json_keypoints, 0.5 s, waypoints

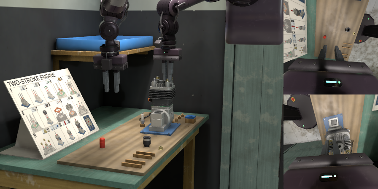R 413 -204 238, 0 0 -100, 100 -7 0, 12. L 522 118 234, 1 -11 -99, -100 -5 0, 26. Base. Camera -92 1473 475, 34 -92 -17, -94 -35 0
{"right": {"points": [413.5, -204.2, 357.7, 397.5, -202.9, 237.7, 429.5, -205.2, 237.7]}, "left": {"points": [520.9, 131.1, 353.2, 498.4, 116.7, 233.9, 544.6, 119.3, 233.9]}, "base": [0.0, 0.0, 0.000]}

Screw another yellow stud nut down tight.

{"right": {"points": [414.5, -203.8, 359.0, 409.8, -194.7, 239.0, 418.7, -212.5, 238.9]}, "left": {"points": [521.0, 131.1, 352.6, 498.6, 117.0, 233.3, 544.8, 119.5, 233.3]}, "base": [0.0, -0.2, 0.000]}
